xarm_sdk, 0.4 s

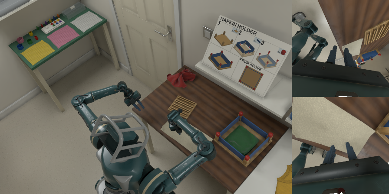R 446 -27 850, 19 -13 -97, 66 -72 23, 34. L 384 306 873, 14 -56 -82, 84 -36 39, 23. Base. Camera -168 -657 2369, 33 53 -78, 73 -67 -14
right.set_servo_cartesian([446.3, -26.5, 850.4, 167.0, -2.8, 43.2])
right.set_gripper_position(265)
left.set_servo_cartesian([384.5, 306.1, 873.1, 154.3, 24.7, 55.4])
left.set_gripper_position(181)
base.move(0.0, 0.0, 0.0)

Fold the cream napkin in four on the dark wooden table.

right.set_servo_cartesian([460.5, 24.3, 852.3, 174.8, -1.2, 27.1])
left.set_servo_cartesian([395.0, 351.9, 890.9, 161.0, 21.1, 52.0])
left.set_gripper_position(204)
base.move(0.1, 0.0, 0.0)
